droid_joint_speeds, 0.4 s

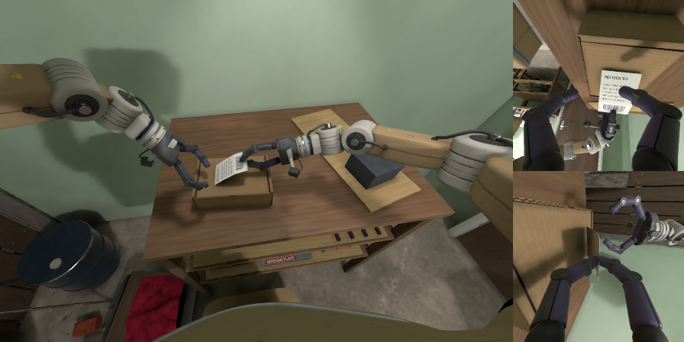R joints 67 35 -86 80 -19 35 56, 467 -35 136, 7 96 -26, 2 26 97, 0, tips 0 -6 145, 0 5 146. L joints 104 23 -116 83 -39 35 -15, 436 73 132, -12 -57 -81, 99 -2 -13, 59, tips 0 38 138, 0 -38 138. Torso joints 527. Base. Head -9 50. Camera 97 -11 541, 63 -9 -77, -15 -99 0

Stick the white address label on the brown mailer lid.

[0.05, -0.04, -0.06, -0.03, -0.08, -0.06, -0.02, 1.00, 0.000, 0.000, 0.000, 0.000, 0.000, 0.000, -0.09, -0.13, -0.03, -0.14, 0.04, 0.03, -0.07, 0.53, 0.000, 0.000, 0.000, 0.000, 0.000, 0.000, 0.000, 0.000, 0.000, 0.000, 0.00, 0.00]
